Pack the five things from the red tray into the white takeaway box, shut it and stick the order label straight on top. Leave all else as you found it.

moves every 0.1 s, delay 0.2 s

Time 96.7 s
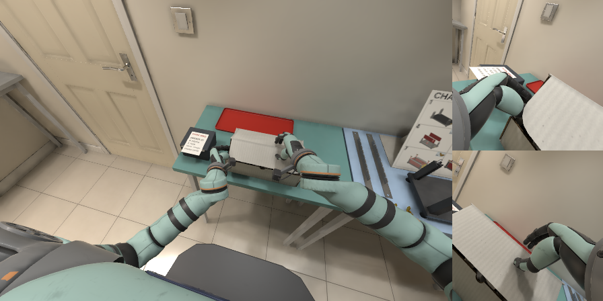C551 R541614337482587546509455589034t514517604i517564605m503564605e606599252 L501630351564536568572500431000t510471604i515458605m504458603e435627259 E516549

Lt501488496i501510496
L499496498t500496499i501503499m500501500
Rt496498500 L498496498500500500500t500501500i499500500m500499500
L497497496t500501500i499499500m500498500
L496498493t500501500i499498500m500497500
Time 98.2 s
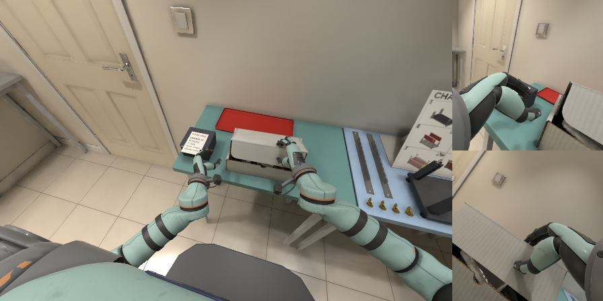C551 R543620338477569569511432572038t511514604i517564605m503564605e603609239 L486628340558543569565527429030t512483604i517440605m504440605e418625248 E516549

R498514494t502507499i500495499 L486502497507503515500e479491503
R497514492499500500500t501506499m500497500 L486503497508503515500e479490504
R497510493493500499500t500504499 L486504497508503515500e481490503
R498506493487500498500t500503500i500495500m500496500 L487503497507502515500e483490503
R498504493485500498500t500494501i500503501m501500500 L487502496507503515500e483490503
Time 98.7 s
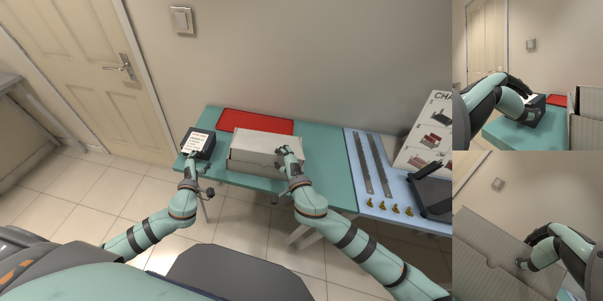C551 R542627335478568570511431571029t513521604i517561605m503564605e601612234 L478630338548548573549554432030t512483604i517440605m504440605e407620249 E516549

R498505494485500498500 L486503496507503515500e483489503
R498507494486500498500i500505500 L485504497507503515500
R498510494488500498500i500502500m500498499 L485503498508503515500
R499515495492500498500i500500499m500496499 L486503498508503515500
R499515497496500499500i500499500 L486504498507503515500
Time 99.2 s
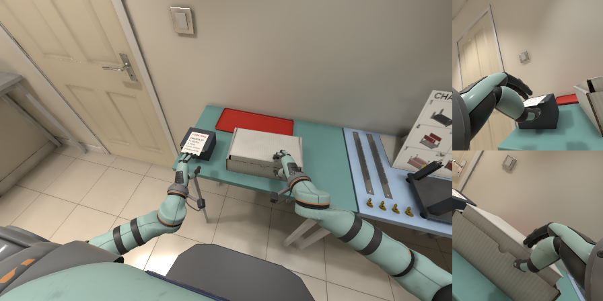C551 R542632332481585549509451587038t513516605i518565605m504567606e604608240 L470633337538550578526575439030t512483604i517440605m504440605e398614251 E516549

R500499497498500500500m499495499 L486504499507503515500
R500481497 L486503501507503515500
R501475500500498500500m500499500e510488509 L488504504507503515500
R503478503501495499500m500501501 L491503508507502514500
R507485509501490498500 L497501513506502511500e498495516
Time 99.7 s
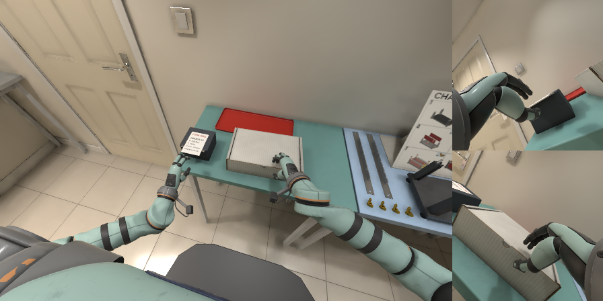C551 R541631331481587546508455589035t513515605i517564605m503562605e604607241 L463636338529549582501586448030t512483604i517440605m504440605e392609253 E516549

R510492513500486497500 L502499516503501507500e502498517
R512495515500484496500 L503499510
R512496516501483496500 L502498502
R512496515501483497500
R512496515501483497500
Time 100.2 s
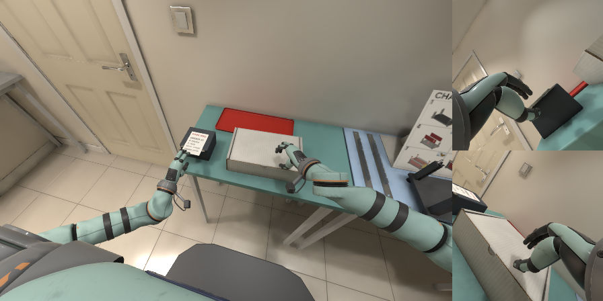C551 R546626338475588541481454587036t513515605i517564605m503563606e615589249 L461636344524547585487588454030t512483604i517440605m504440605e391607259 E516549

R512496515501483496500 L499499499
R511497516501483496500
R511496517501483497500
R512496516501483497500
R512496516500484497500
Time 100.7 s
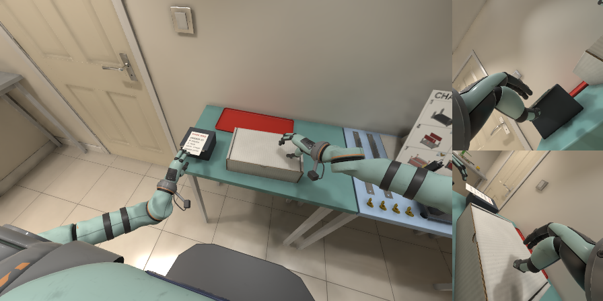C551 R553625347469589534451455574036t513515605i517564605m503563606e617566262 L461636344524547585488588454030t512483604i517440605m504440605e391607259 E516549

R511495516500484496500
R511496515501483496500
R510497513500484496500
R506497508500490497500
hold
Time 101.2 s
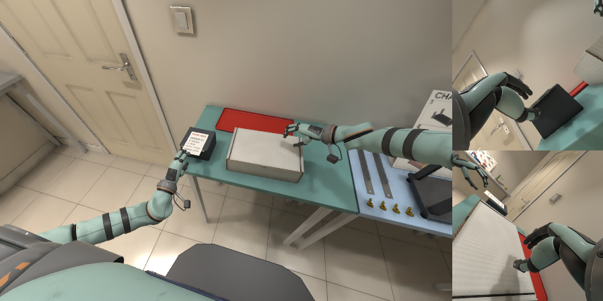C551 R559624356466591525427458554036t513515605i517564605m503563606e605553276 L461636344524547585488588454030t512483604i517440605m504440605e391607259 E516549

hold
hold
hold
hold
L510499497501501500500
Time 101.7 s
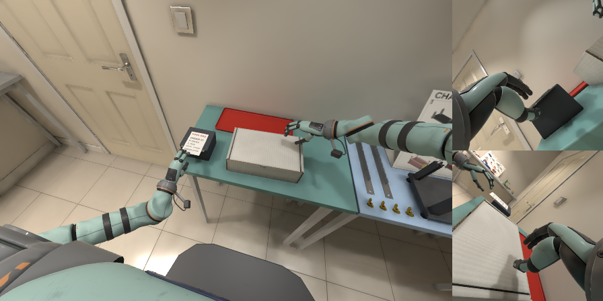C551 R560623357466591524425459552036t513515605i517564605m503563606e604553277 L461636344524547585488588454030t512483604i517440605m504440605e391607259 E516549

L518499494501502500500
L513498495
hold
hold
hold
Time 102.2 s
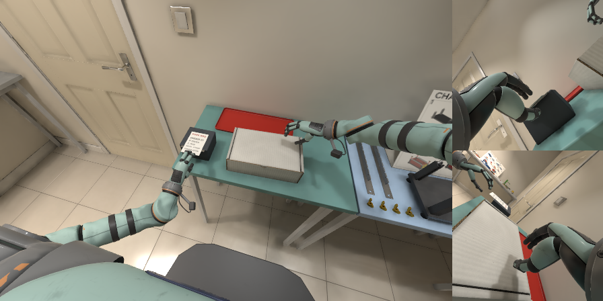C551 R560623357466591524425459552036t513515605i517564605m503563606e604553277 L466636342525547585487588455030t512483604i517440605m504440605e393609259 E516549

Rt500503500i500497500m500497500 L492499510500499500500t500498500i501503500m500502500
Rt500509500i500491500m500491500 L487500521t500496500i501505500m500505500
Rt500503500i500497500m500499500 L493499521t500496500i500506500
Rt501509498i500494499m500497499 L501499516t500496500i500506500m500505500
Rt500503500i500496500m500496500 L503499509t500497500i500506500m500505500
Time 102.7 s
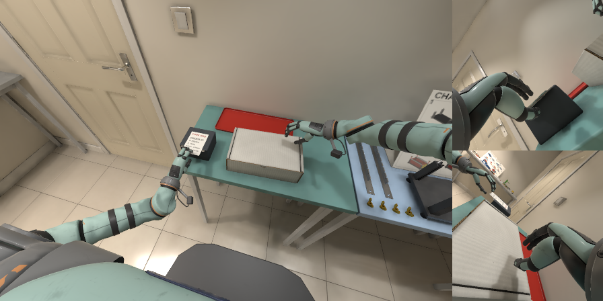C551 R560623357466591524425459552025t513521605i517558606m503558606e604553277 L463637349525547585487588455023t513480604i518444606m504443605e393608263 E516549

Rt500504500i500495500 Lt500497500i500506500m500505500
Ri500496500m500495500 L500498499t500497500i500506500m500505500
Rm500498499 L500498499t500497500i500506500m500505500
Rt501510497i500493498m500496498 Lt500496500i500506500m500505500
Rt500502500i500499500m500499500 Lt500496500i500506499m500505500
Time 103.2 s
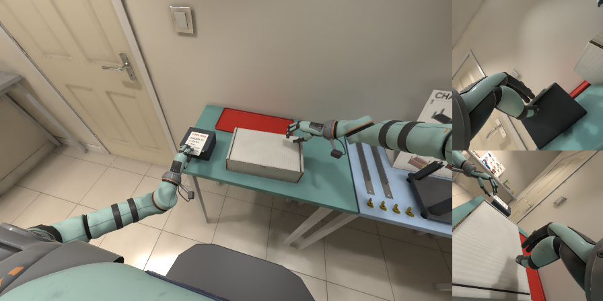C551 R560623357466591524425459552016t513525604i517553605m503554605e604553277 L464637352524547585487588455013t513476604i518452606m504450605e394609264 E516549

Rt500508498i500495499m500497500 Lt500496500i500501499m500505500
Rt499497501i500503501m500501501 Lt500496500m500505500
Lt500496500m500500499
L500498499t500496500
L501490501t500496500
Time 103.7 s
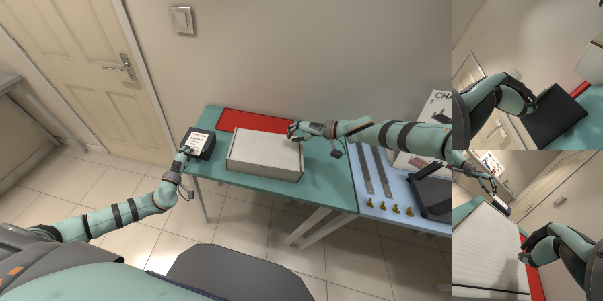C551 R560623357466591524425459552010t513529604i517551605m503552605e604553277 L464637352524547585487589455003t513470604i518454605m504455606e394609265 E516549

L501481503t500496500e496494506
L502475506t500497499i499503499m500501500e495492508
L502473507t501490496i499507497m500503499e496493508
L502470507t502484493i499512495m500506498e496492508
L502466506t502483492m500506497e495491509
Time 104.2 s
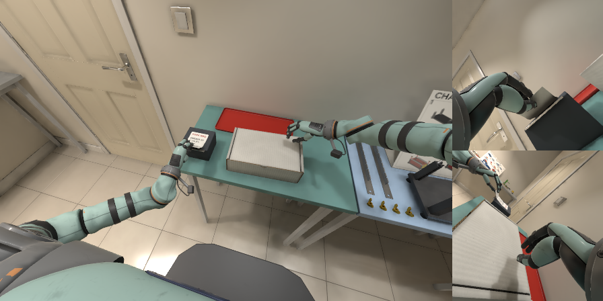C551 R560623357466591524425459552013t512527604i517552605m503552605e604553277 L465629354524547585487588455000t513466604i518455605m504454605e393606266 E516549

L501461503i499511495m500506497e493489509
L500461500e492487508
L500475499
L501491499
hold
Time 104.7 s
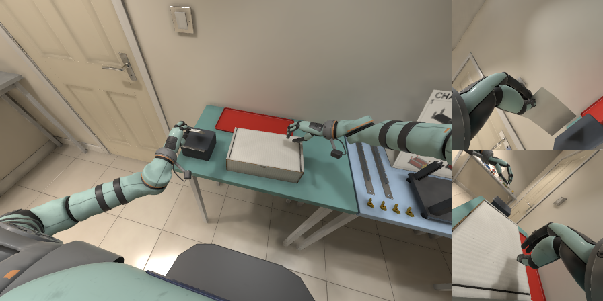C551 R560623357466591524425459552013t512527604i517552605m503552605e604553277 L465610356524547585487588455000t513464603i517457604m503456604e389600270 E516549

hold
L522498498500499500500t502486494i500510496m501505498
L544497496t501489496i501508497m501504498e532525516
L551497495500499500500t501492497i501507498m500503499e539525518
L551497496500499500500t501493498i500505498e542524517
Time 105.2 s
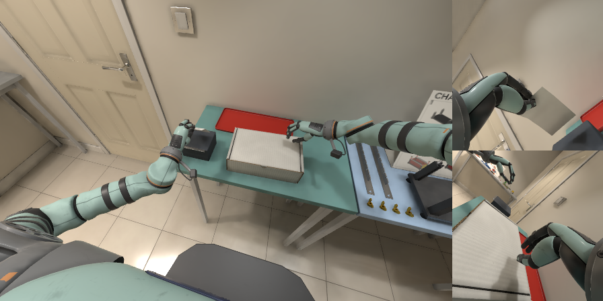C551 R560623357466591524425459552013t512527604i517552605m503552605e604553277 L475609356524547585488588455000t513465603i517457605m504456604e396605274 E516549

L551497496t500494498i499504498m500502499e544521515
L550497495500500500500t500494498e546518513
L550497495500499500500t500495498i500503499e547514512
L550497495e548511511
L550497495500500500500m500501499e549507509
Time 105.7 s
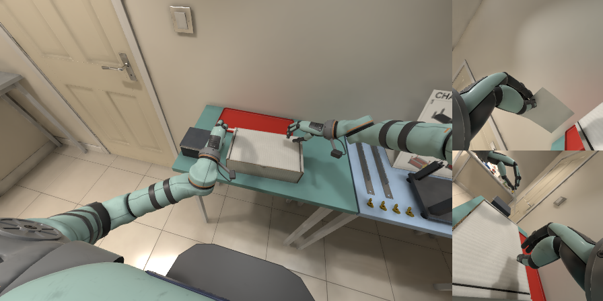C551 R560623357466591524425459552013t512527604i517552605m503552605e604553277 L500609354522547586489588455000t513465604i517456605m504456605e415615280 E516549

L550497496e549504507
L549497496500499500500t500496499e549501506
L546500496i500503499e546498504
L534508498e533497502
L519514500e519497501
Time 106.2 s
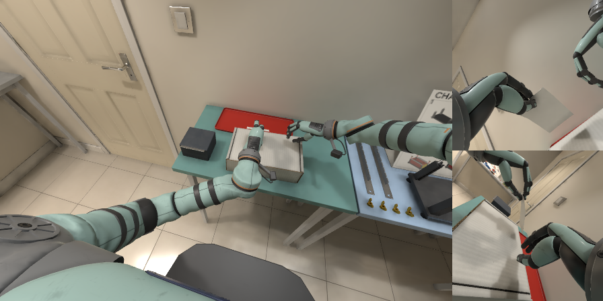C551 R559623357466591524425459552013t512527604i517552605m503552605e604553277 L531608352520547586489588455000t513466604i518456605m503456604e448619284 E516549

L507510500
L500502500
hold
hold
hold
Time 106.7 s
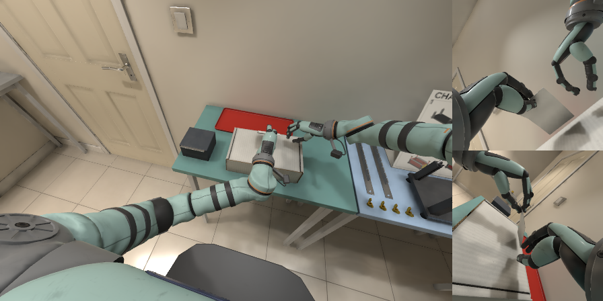C551 R559624357466591524425459552013t512527604i517552605m503552605e604553277 L536613353520547586489588455000t513466604i518456605m503456604e453618284 E516549

hold
L498508497499502499500
L497517494499504497500
L496519490
R496499500 L496519488
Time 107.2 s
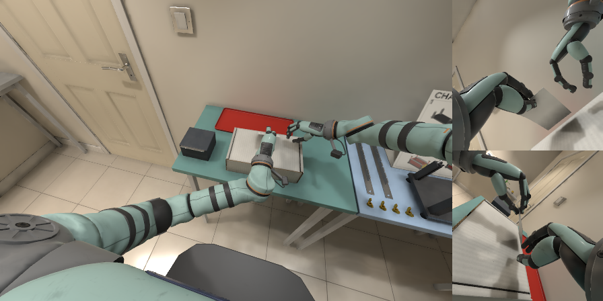C551 R559624357466591524425459552013t512527604i517552605m503552605e603553277 L536617352523547585490588454000t513466604i518456605m503456604e451619283 E516549

R483502507500499500500 L497518489
R469507515500498500500 L497518490
R462509519 L497518493
R461509519500499500500 L497517495
R469508514500499500500 L498509497
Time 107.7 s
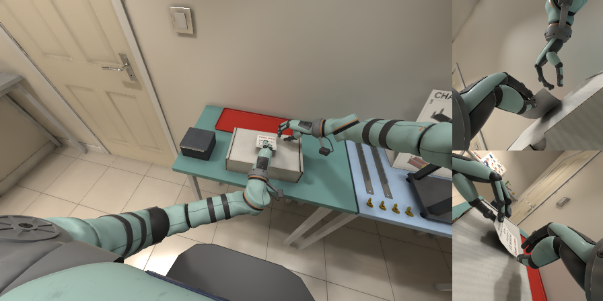C551 R550626362466591523424459551013t512527604i517552605m503552605e597556281 L535627347524547585490588454000t513466604i518456605m503456604e449621279 E516549

R478508507
R486508502 L500499499
R492508500
R496505499
R498504498
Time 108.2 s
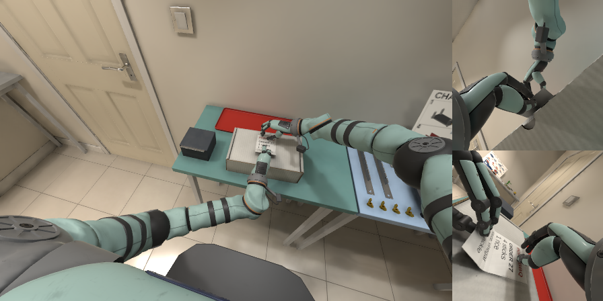C551 R538632367465591522424459550011t512529604i517552605m503552605e583564287 L535631346524547585490588454000t513466604i518456605m503456604e450622278 E516549

R499500499t501496501
R498496497t501494502
R497493491
R496493483
R496497480t500501500
